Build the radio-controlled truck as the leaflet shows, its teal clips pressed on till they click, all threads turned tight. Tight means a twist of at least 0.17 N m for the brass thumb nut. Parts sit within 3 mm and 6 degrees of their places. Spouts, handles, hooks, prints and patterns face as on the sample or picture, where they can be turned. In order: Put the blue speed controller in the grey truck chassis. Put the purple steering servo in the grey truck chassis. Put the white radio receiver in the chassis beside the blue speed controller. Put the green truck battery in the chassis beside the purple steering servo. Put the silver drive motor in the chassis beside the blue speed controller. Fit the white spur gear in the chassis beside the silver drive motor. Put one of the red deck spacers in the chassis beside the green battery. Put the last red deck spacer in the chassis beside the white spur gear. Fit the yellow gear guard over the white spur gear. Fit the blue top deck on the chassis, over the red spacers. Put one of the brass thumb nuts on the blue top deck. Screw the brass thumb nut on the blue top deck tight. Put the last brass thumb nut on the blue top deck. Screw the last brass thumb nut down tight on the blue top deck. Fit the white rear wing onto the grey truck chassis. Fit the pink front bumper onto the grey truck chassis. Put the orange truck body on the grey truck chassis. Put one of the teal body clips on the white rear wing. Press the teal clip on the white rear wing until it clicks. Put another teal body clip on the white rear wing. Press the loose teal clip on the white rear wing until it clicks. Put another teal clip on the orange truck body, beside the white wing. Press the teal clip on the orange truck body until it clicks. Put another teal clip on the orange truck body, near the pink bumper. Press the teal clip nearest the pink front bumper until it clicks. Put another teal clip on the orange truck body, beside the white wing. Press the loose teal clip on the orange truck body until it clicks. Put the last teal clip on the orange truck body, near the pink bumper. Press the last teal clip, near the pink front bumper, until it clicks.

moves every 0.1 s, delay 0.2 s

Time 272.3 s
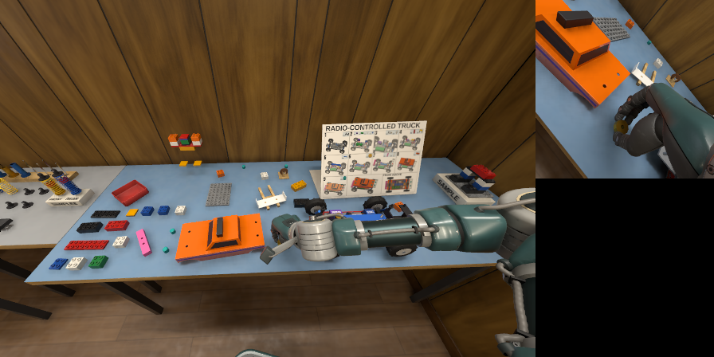C542 R511628324499600504460496592015t515528624i525557625m505560625r490542557l478541552e599555286

R516461503500487499500
R520466504499483499500
R522473505499481500500
R522479505500480501500
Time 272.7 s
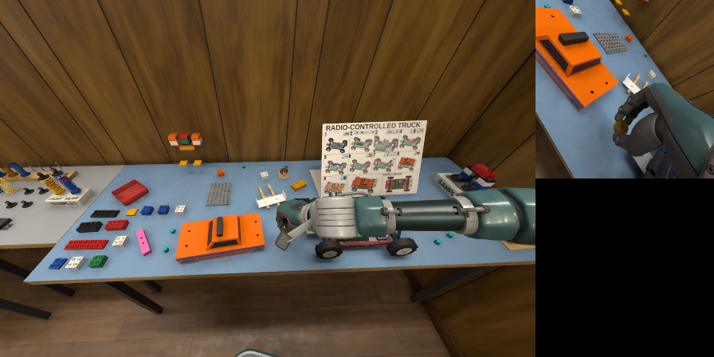C542 R516613325499600504447496585015t515528624i525557625m505560625r490543556l478542551e604542280

R523484504500480500500
R523487504500480500500
R522490504500480500500
R522492504500480500500
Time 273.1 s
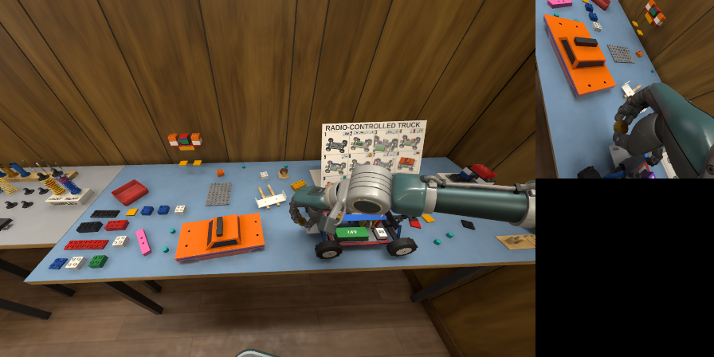C542 R526604327497600503426496567015t515528624i525557625m505560625r490543556l478542551e611533268

R522493503500479500500
R522494503500479500500
R523495503500479500500
R523496503500480500500
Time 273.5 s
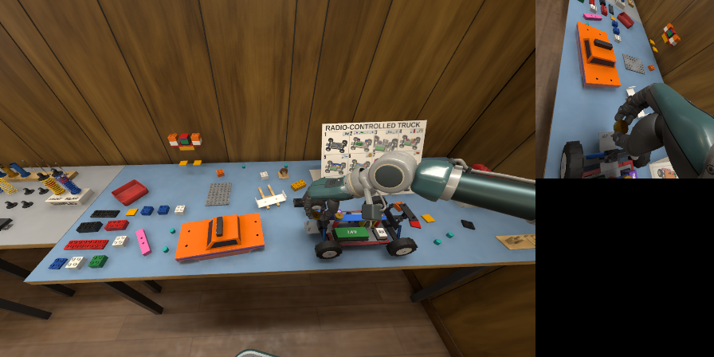C542 R536601329496600502410496544015t515528624i525557625m505560625r490543556l478542551e615538262

R523497503500480500500e500509503
R523498503500480499500e498506506
R523498504501479499500e497506508
R524499504501479500500e496505509
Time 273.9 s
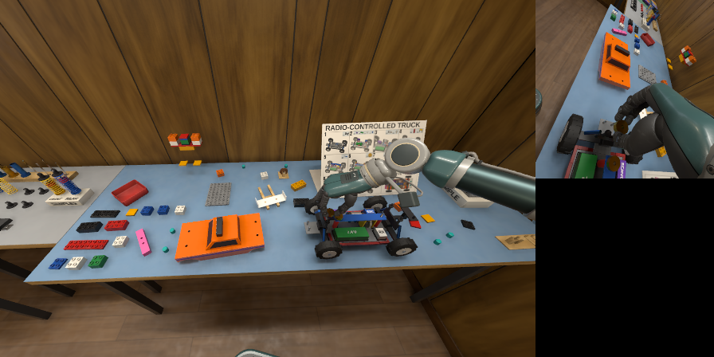C542 R546600331495600501401495516015t515528624i525557625m505560625r490543556l478542551e616544261

R524499504500480500500
R524499503500480499500
R524499503500480499500
R524499503500480500500
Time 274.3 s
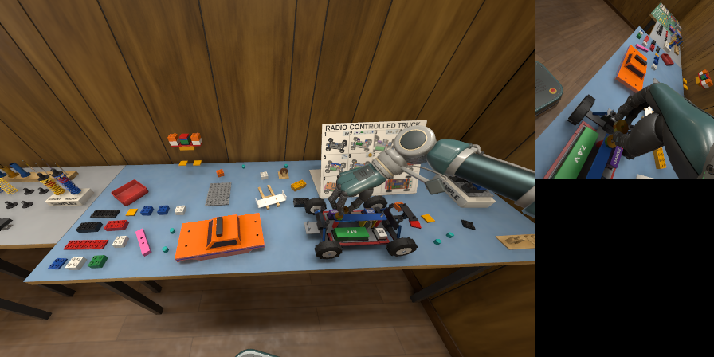C542 R556599332495600500401495487015t515528624i525557625m505560625r490543556l478542551e615546265

R524499504500480500500
R524499504500480499500
R524499504500480499500e489497516
R524499503500480499500
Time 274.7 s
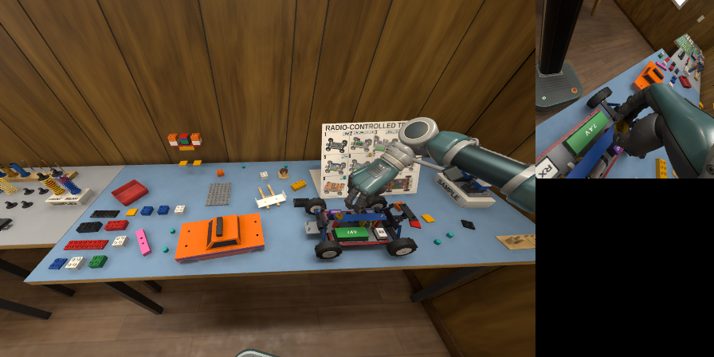C542 R567599334495600499409495459015t515528624i525557625m505560625r490543556l478542551e612547270

R525499504500480499500
R525500504500480499500
R524502504500480499500
R524506504500480499500
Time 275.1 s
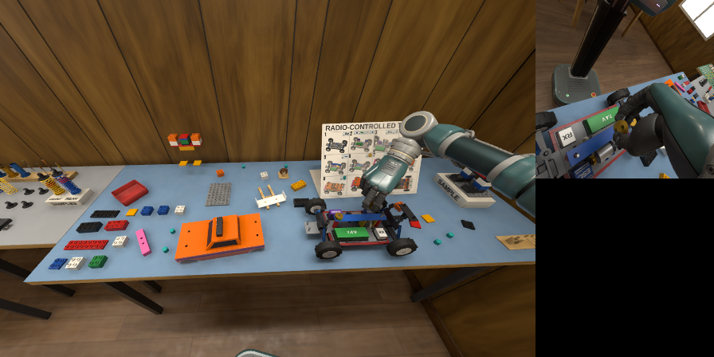C542 R578599336496600498424496435015t515528624i525557625m505560625r490543556l478542551e608547276

R524511503500481500500e487501516
R522516503500482500500e487500514
R515518502500488499500e490503510
R507518500500494499500e494506507
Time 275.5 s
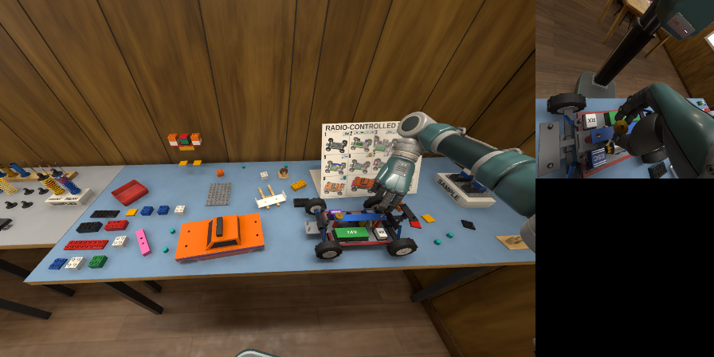C542 R588602337497600497445496416015t515528624i525557625m505560625r490543556l478542551e603548281

R502511499
hold
hold
R498499499
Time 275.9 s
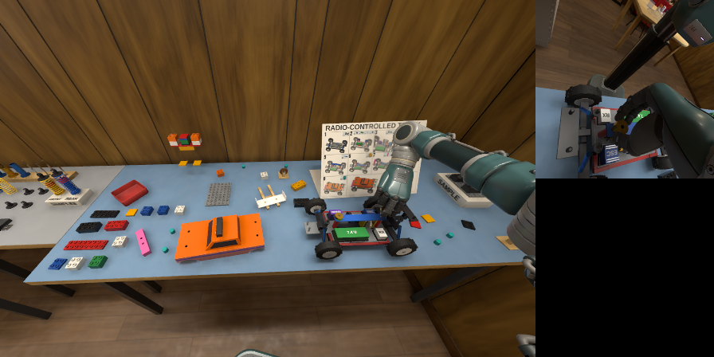C542 R592608338498600497453496412015t515528624i525557625m505560625r490543556l478542551e601549284

hold
R499502499501499499500
R499504498
R499503497501500500500
hold
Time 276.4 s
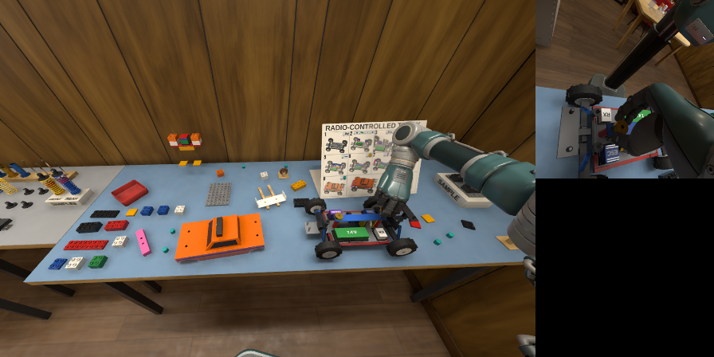C542 R592609338499600497453497412015t515528624i525557625m505560625r490543556l478542551e601549284

R498499499
hold
hold
hold
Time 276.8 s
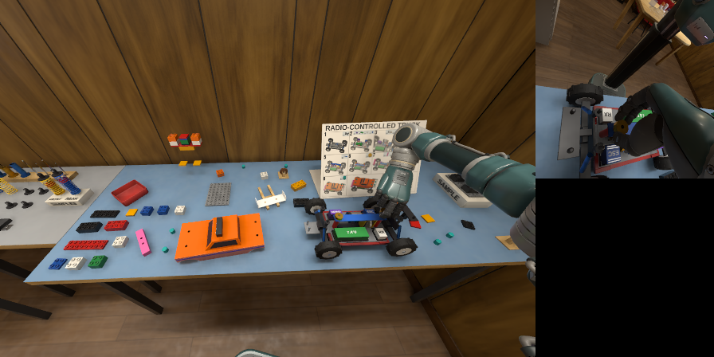C542 R592610338498600498453497412015t515528624i525557625m505560625r490543556l478542551e602549283

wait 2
R499500498
R499501499
R499503499
R499505499
R499506499
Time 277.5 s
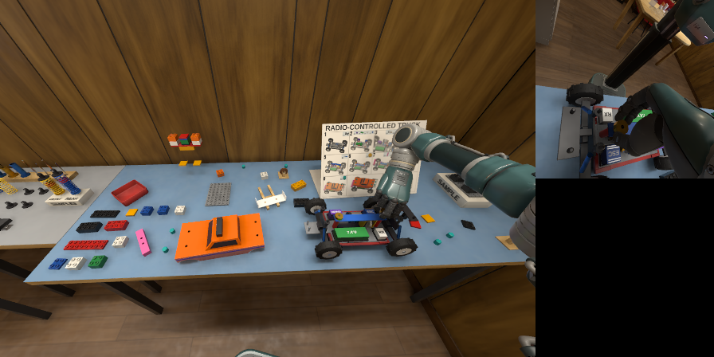C542 R592610338498600498453497412015t515528624i525557625m505560625r490543556l478542551e602550283

R499505499
hold
Rt501517495i497490496m501491496
R499500499
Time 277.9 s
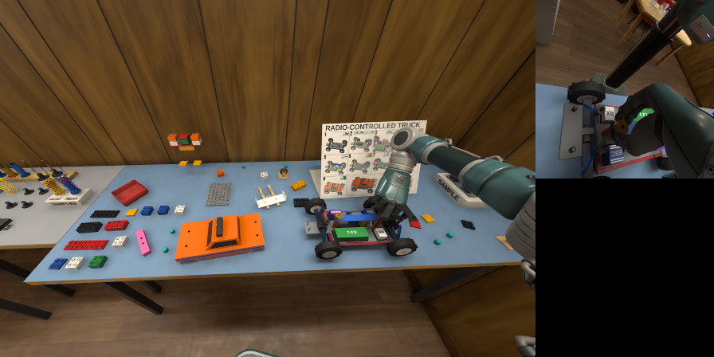C542 R592612338498600498453497412015t515529624i525557625m505560625r490543556l478542551e602551283

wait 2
R499500500500501500500
R499500500500503500500
R498500500500513500500
R498500500500524500500
R498500500500538500500e516502481
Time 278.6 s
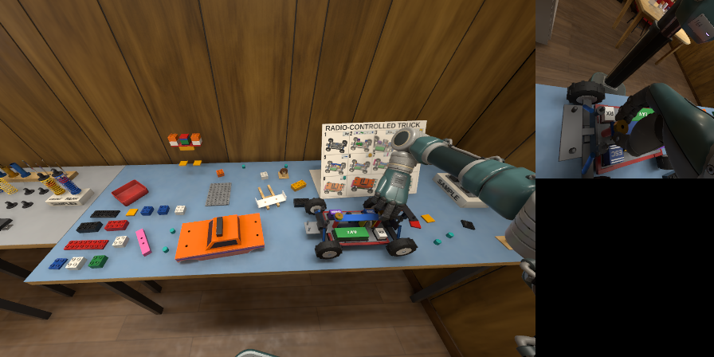C542 R592613338498600498451497413016t514528624i524557625m507561625r490543556l478542551e602551284

R498500500500548500500
R498500500500553500500e527499463
R499500500501554500500
R499500501501554500500
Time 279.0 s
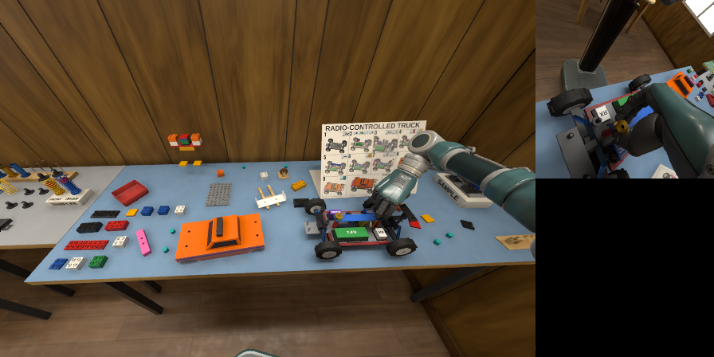C542 R592613338497600499416497445016t514529624i524557625m507561625r490543556l478542551e608552276

R500500501501554500500t503517496e524499449
R500500500500555500500
R500500500501554500500e515493452
R500500500501548501500
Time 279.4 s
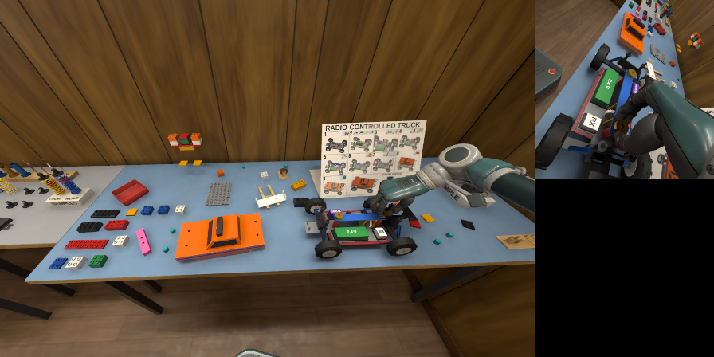C542 R592613339498600501402497518016t514529624i524557625m507561625r490543556l478542551e619552258

R501500499501543501500e506491470
R500500499500539500500
R500500498500536500500
R499501498500534500500e502499488
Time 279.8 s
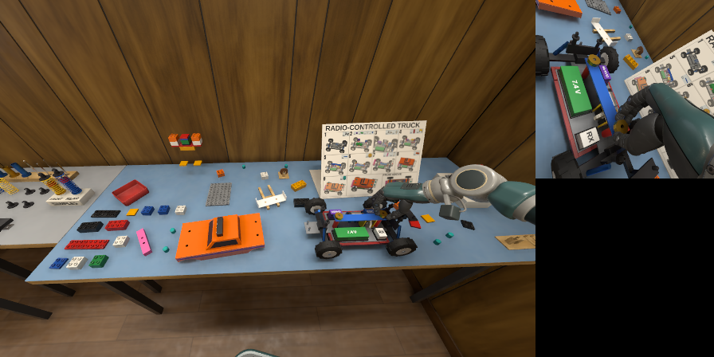C542 R592613339498600503436497577016t514529625i524558625m507561625r490543556l478542551e624548242

R499501498500533500500e502506492
R499500498500535499500t503517495m499490496e501511499
R499500498500537499500e501514503
R499500499501538499500e500518510
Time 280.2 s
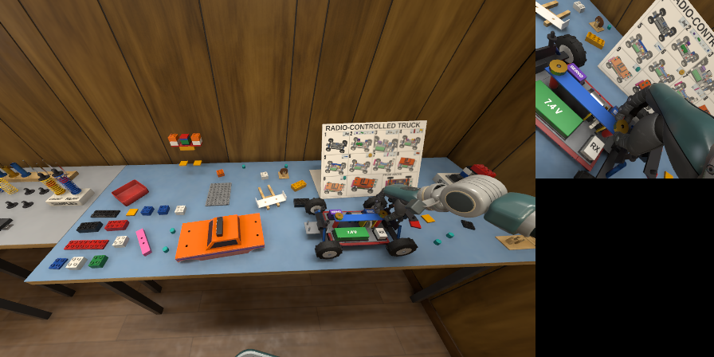C542 R592613339499600503479497598016t514529625i524558625m507561625r490543556l478542551e624547237

R499500499501535500500
R499500498501529500500
R499499498500517500500
hold
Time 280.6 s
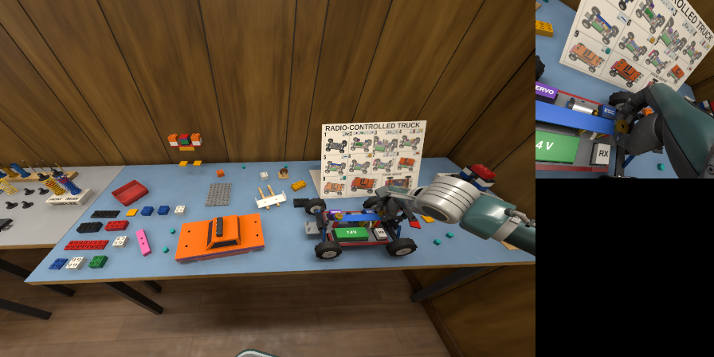C542 R592613339501600504530496595016t514529625i524558625m507561625r490543556l478542551e624553241

hold
Rt503516495
R499500498t502508498i499495498m500495498
Rt500499500i500499500m500499500
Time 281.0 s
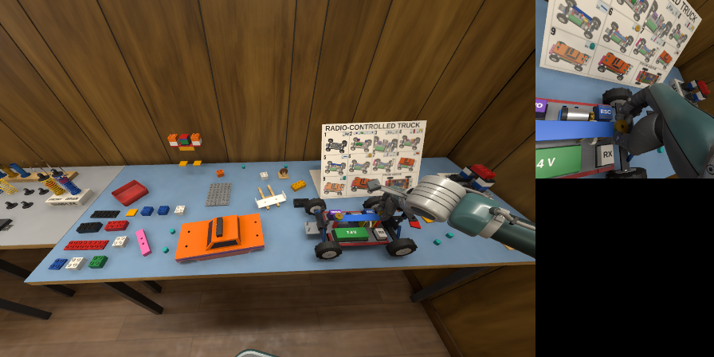C542 R592613339501600504544496590016t515529625i524558625m507561625r490543556l478542551e624553243

R499500498499498500500i500501500m500501500
R499500498499496500500t500498500i499501500m500502500
R499500498500486500500t500498500i499502500
R499500499500476500500t500497500i500503500m500503500
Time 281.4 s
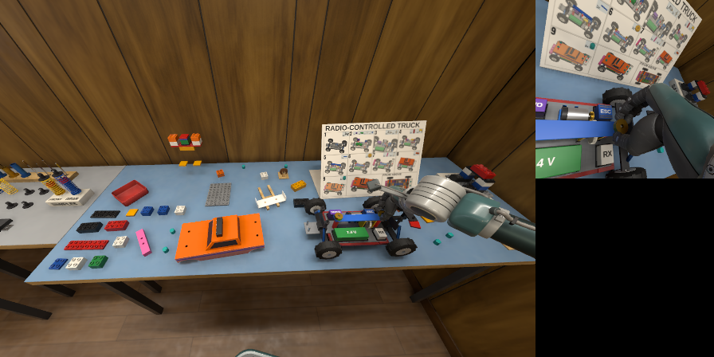C542 R592613339502600504544496590018t515528625i525560626m507563626r490543556l478542551e624553243

R499499498500468500500t500496500i500509499m500506499r500498503l500500502
R499499499500463500500t500498500i499509499r500498506l501498505
R499498500500462500500i499506500m500503500r500499504l501497505
R500498500501463500500i499501500r500499507l501498505
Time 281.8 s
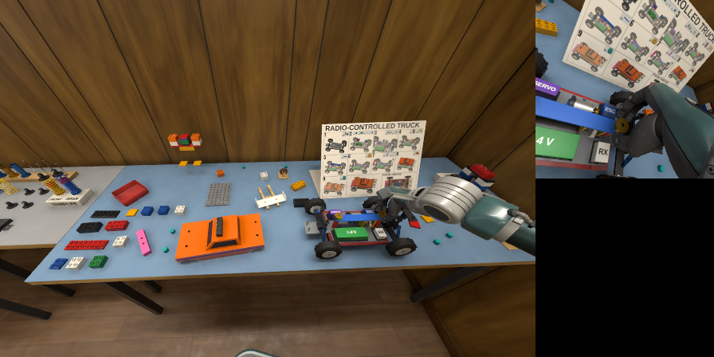C542 R592613338501600503515497599025t515525625i525564626m507567625r490542556l478542551e625553238

R499498500501464500500t500501500i500499500m499499501l500500503
R500498499500464500500l500500502
R499497500500461500500r500500502l500500502
R498498500501457500500
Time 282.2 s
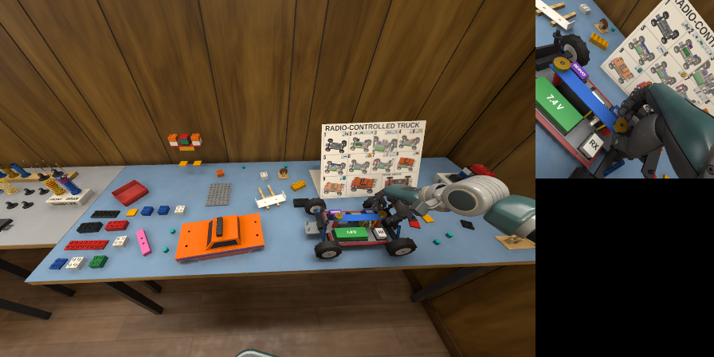C542 R592613338499600503463497593030t515524625i523569625m507570625r490540564l478539557e625554237

R498498500501453500500
R498499499500449500500
R498499500500446500500
R498499500500444500500
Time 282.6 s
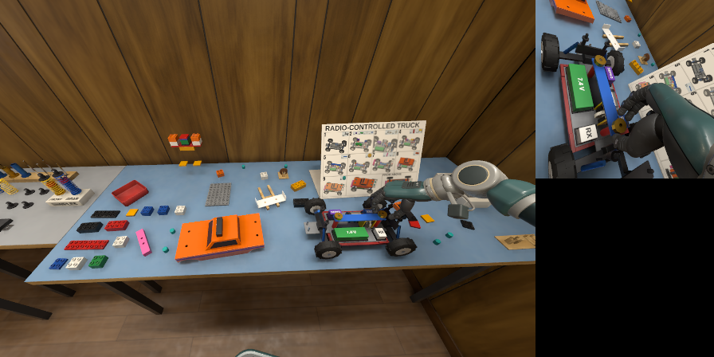C542 R592612339498600502417497556029t515525625i524569625m506569626r490540566l478539559e623556246

R498500500500444500500e473500555
R499500499500444499500
R499499500500445498500e468495548
R499500499500445498500
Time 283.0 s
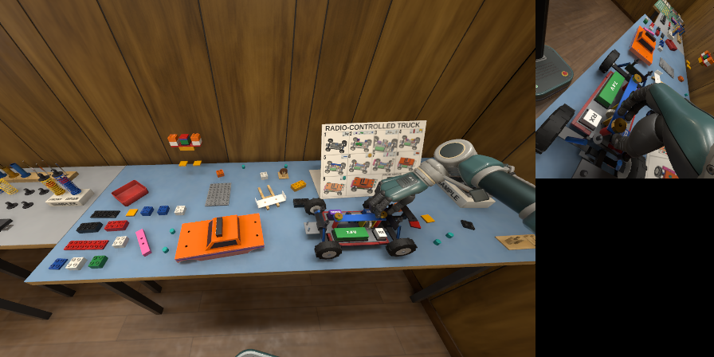C542 R591612339496600500402496482029t515525625i524569625m506569626r490540566l478539559e614559266

R499500499500444498500
R499501499499444498500
R499500499499450498500e478470521
R499499499500460498500
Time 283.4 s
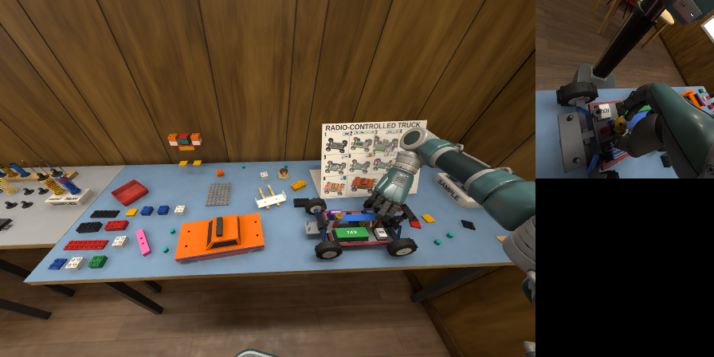C542 R591612338497600499444497417029t515525625i524569625m506569626r490540566l478539559e603557282

R499500498500473499500
hold
R500499500500497500500
hold
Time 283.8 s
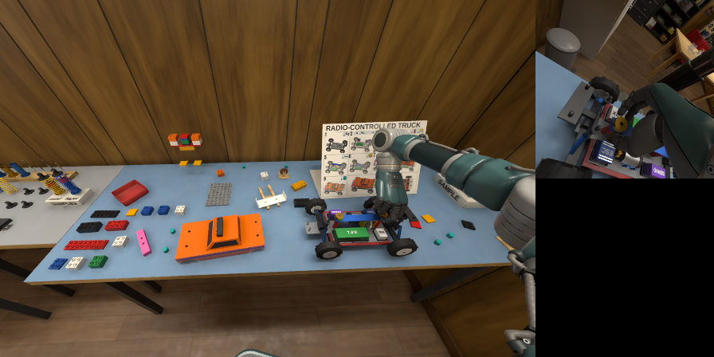C542 R591613338500600498499498400029t515525625i524569625m506569626r490540566l478539559e598549287

hold
hold
Rt500506500i500495500m500494500
R499500498500501500500
R499500498500502500500i500495500m500494500
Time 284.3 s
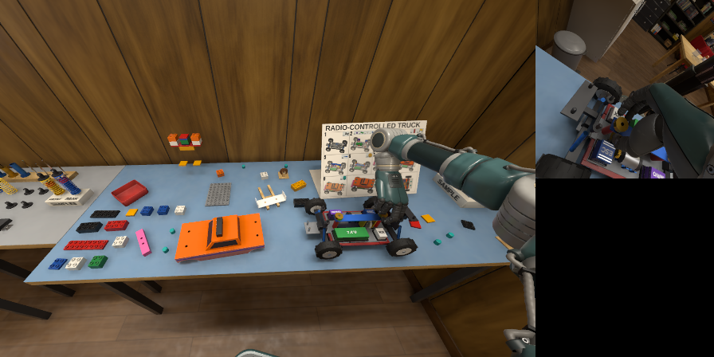C542 R592613339500600497502497400029t515525625i524569625m506569626r490540566l478539559e598549287

Rt500505500i500495500m500494499
R499499499500502499500t500500499i500495500m500499499
R499499500500504499500t501504499i500499500m500497499
R499500500500513500500t501511497i499497499m500495498r500501498l501500499e498500501
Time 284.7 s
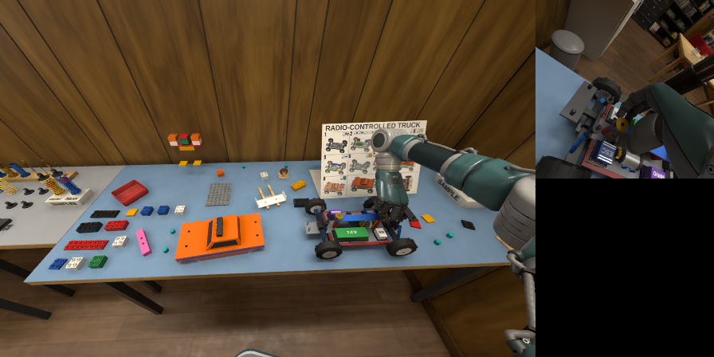C542 R592613338500600497500497400019t515529625i524564626m506563626r490540566l478539559e598549287

R499499500500525500500t502517495i499494497m500491496r500500497l501500497
R499499499500539500500t502513496i499494498m500492497
R499499498501549500500r500500497
R499499498501553500500t501511497r500500497l501500498e522506477
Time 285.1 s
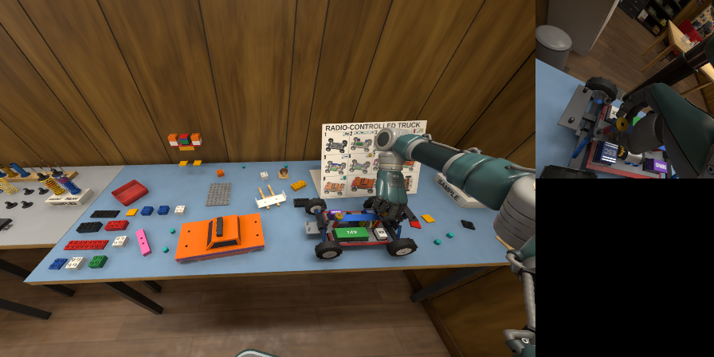C542 R592613339500600497481497402017t515531624i524563626m506563626r490540564l479539558e598549287

R499499498500554500500t501512497l501501498
R499499498500555501500t501514496i498493498m500492497r500500497l500501498e528500465
R499499498500555501500t502516495m500491496l500500498
R499499498500555500500t502518494i499492497r500501497l500500498
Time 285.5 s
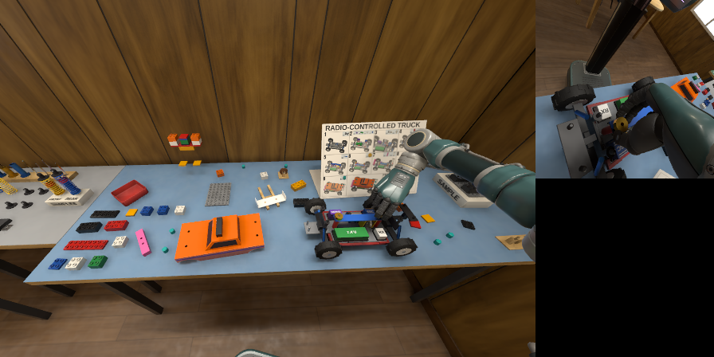C542 R592613338498600499420498439017t515531624i524563625m506563626r490540561l479540555e606552278

R498499498500555500500l500501498e526498449
R498499498501555500500t502517495r500501498l500501498
R498499498501554500500
R498499499501548500500e511494460
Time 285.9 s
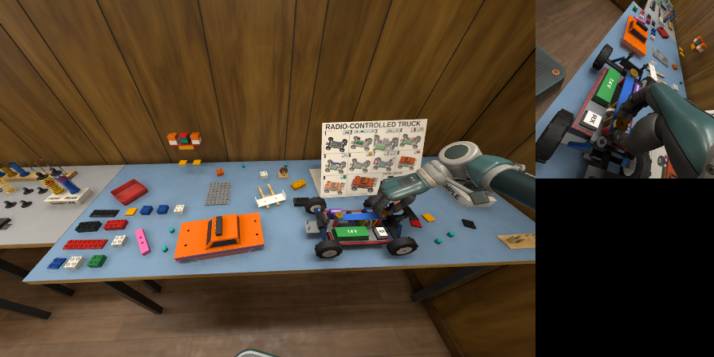C542 R592612338497600500401497514017t515531624i524562625m507562625r490541558l479540553e618550258

R498500499500543500500i498493498r500501499l500501499
R498500499500539499500e503489480
R497500499500536499500t502513496i499496499m499493497r500501499
R497500499500533500500t502515495i499495498m499492497r499502499
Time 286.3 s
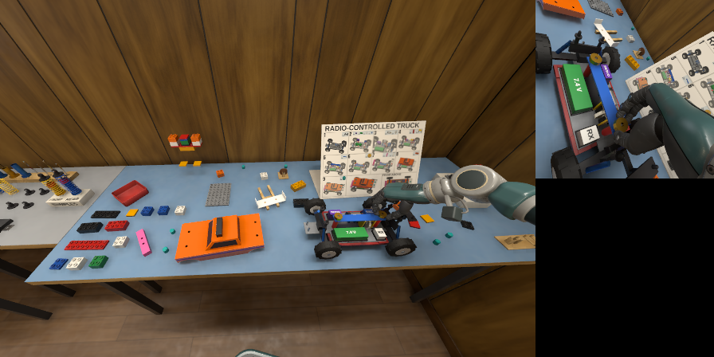C542 R592614339498600503434497575017t515531624i524562625m507563625r490541557l478541551e623549242

R498500499500532500500t503517495i499494498m499491497e501501494
R498500500500534500500t503518494i499493498e502509496
R498499500500536499500e501514503
R498499500500537499500e500515509
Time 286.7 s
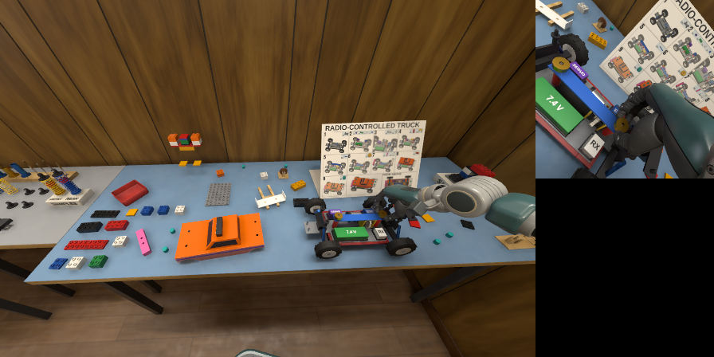C542 R592613338499600503477497597017t514531624i524562625m506563625r490543556l478542551e624545238

R499499500501535499500
R499499500501532500500
R499499501500522500500
R499499501
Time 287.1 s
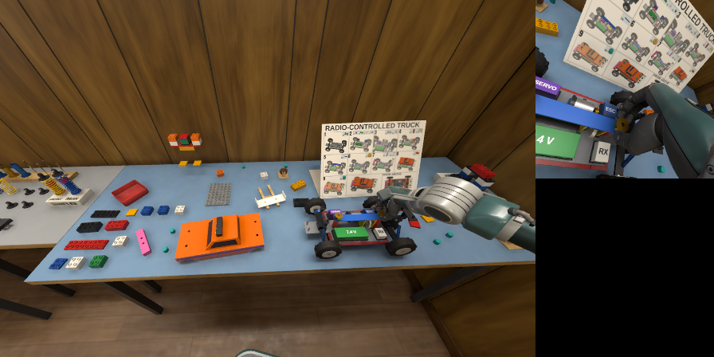C542 R592613338501600504526496596017t514531624i524562625m506563626r489543556l478542551e624550240

hold
hold
Rt502511497i499497499m500494497
R499499500500499499500t500502500i500499500m500499500
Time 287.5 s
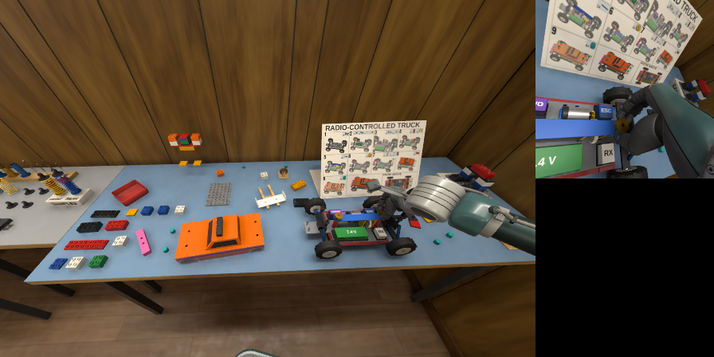C542 R592613339501600504544496590016t514531624i524562625m506563626r489543556l478542551e623550244

R499499500500498499500t500499500i500501500m500501500
R499499499500496500500t500499500i500502500m500502500
R499499499500487500500t500499500i500502500m500502500
R499499499500476500500t501498500i500503500m500503500
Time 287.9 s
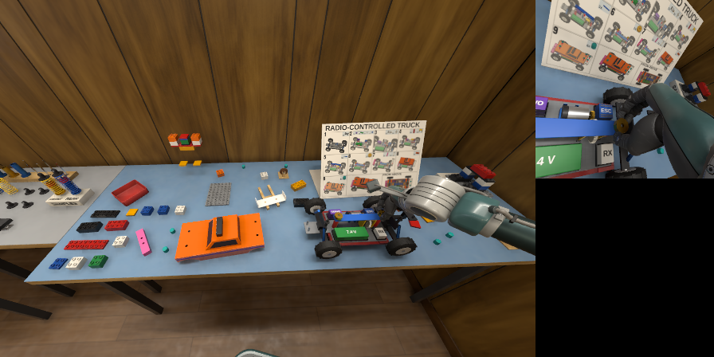C542 R592613339502600504542496591020t514528625i524563625m506564626r489543556l478542551e623550244

R499499499499469500500t501496500i500504500m500505500r500498502l500499502e503498483
R499499499500465500500i500504500r500499504l500499503
R500499499500464500500t500499500r500498507l501498506
R500499499500464500500l501499503
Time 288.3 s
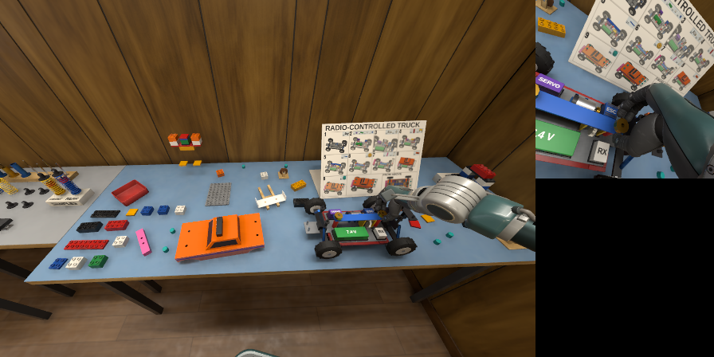C542 R592613339501600503509497600027t515525625i524566625m506568626r490542557l478542552e624550239

R500498499500464500500r500500504l501498503
R499498499500464500500r500500502l501499503
R499498500501461500500r500500502e499512513
R498498500501458500500r500500502e497517522
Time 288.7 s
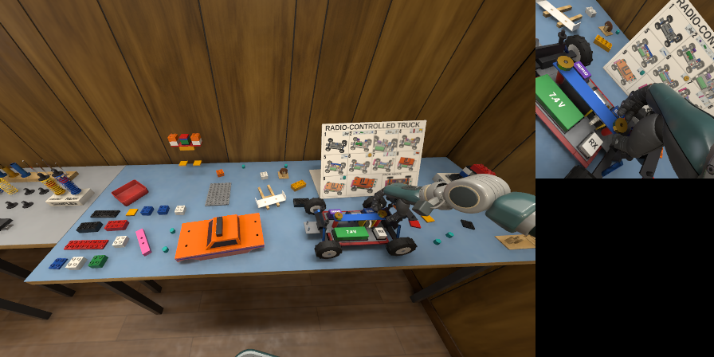C542 R592612339499600503459497591029t515525625i524568625m506570626r490541563l478539557e624551237

R498499499500454500500l500500501
R498499499500449500500r500499501l500500501
R498499500500446500500
R498500500500445500500
